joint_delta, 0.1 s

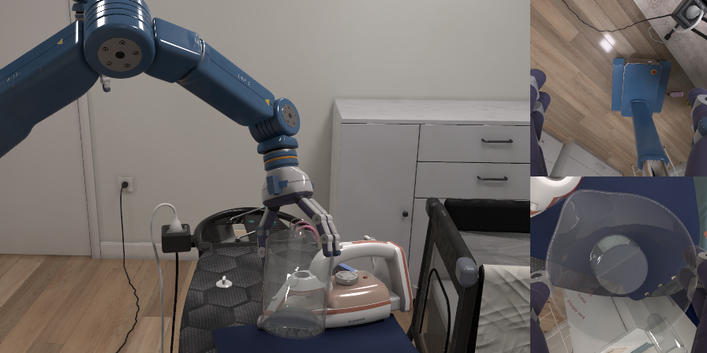R joints 144 43 86 -71 -70 86, 487 -588 1049, -19 -45 -87, 31 -87 39, 110, tips 0 -62 146, 12 66 147, -12 64 147. L joints 161 0 86 0 -74 90, 547 224 1241, 0 0 -100, 0 -100 0, 126, tips 0 75 145, 12 -74 147, -12 -74 147. Torso joints 783. Camera -176 -1224 1472, 65 70 -30, 73 -68 1

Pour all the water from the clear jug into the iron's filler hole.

R459459481518494500485t500527502i500480504m500474503 L500500500500500500500
